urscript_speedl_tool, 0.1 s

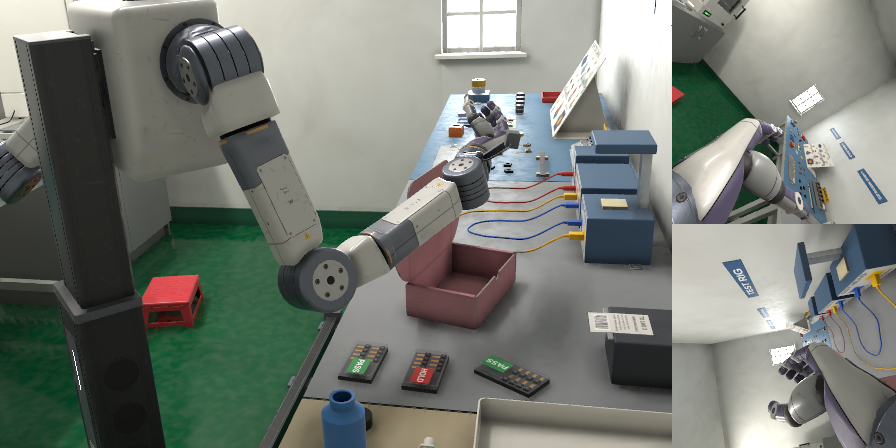R 253 303 1398, -16 -63 76, 75 42 51, 42, tips 15 18 124, 21 75 126, 4 75 125, -12 76 122, -27 77 109. L -353 288 1820, 97 -1 24, 24 -8 -97, 96, tips 15 12 123, 21 -106 124, 4 -106 125, -13 -107 122, -28 -104 102. Base. Camera 657, -2 35 94, 100 6 0

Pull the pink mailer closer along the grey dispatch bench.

speedl(in_tool([0.031, -0.012, -0.107, -0.33, 0.90, 0.55]), a=5) # right
rq_move(154) # right
set_thumb([0.000, 0.022, 0.000]) # right
set_index([0.000, 0.000, 0.000]) # right
set_middle([0.000, -0.031, 0.000]) # right
set_ring([0.000, -0.030, 0.000]) # right
set_little([0.000, -0.011, 0.000]) # right
speedl(in_tool([0.000, 0.000, 0.000, 0.00, 0.00, 0.00]), a=5) # left
rq_move(0) # left
set_thumb([0.000, 0.000, 0.000]) # left
set_index([0.000, 0.000, 0.000]) # left
set_middle([0.000, 0.000, 0.000]) # left
set_ring([0.000, 0.000, 0.000]) # left
set_little([0.000, 0.000, 0.000]) # left
set_base([0.000, 0.000, 0.00])
